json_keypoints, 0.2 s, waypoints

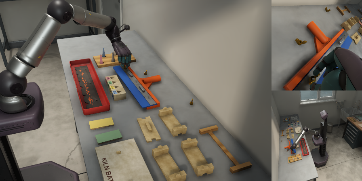R 601 202 896, 0 1 -100, 38 -93 -1, 6, tips 11 31 124, 16 61 125, 6 44 69, -10 41 62, -22 40 56. Base. Camera 250 -1001 1578, 27 78 -56, 95 -32 1
{"arm": {"points": [600.8, 201.1, 1015.6, 595.7, 214.0, 895.7, 605.6, 189.8, 895.5], "thumb": [11.2, 31.1, 124.3], "index": [16.0, 60.6, 124.7], "middle": [6.5, 43.9, 69.2], "ring": [-9.7, 40.8, 61.6], "little": [-21.5, 40.1, 55.7]}, "base": [0.0, 0.0, 0.000]}

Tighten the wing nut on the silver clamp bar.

{"arm": {"points": [609.5, 196.5, 1033.8, 601.2, 211.2, 913.9, 617.0, 183.1, 913.7], "thumb": [15.2, 27.1, 124.3], "index": [14.9, 66.0, 125.0], "middle": [6.5, 43.9, 73.7], "ring": [-9.7, 40.4, 63.6], "little": [-21.7, 40.1, 57.5]}}
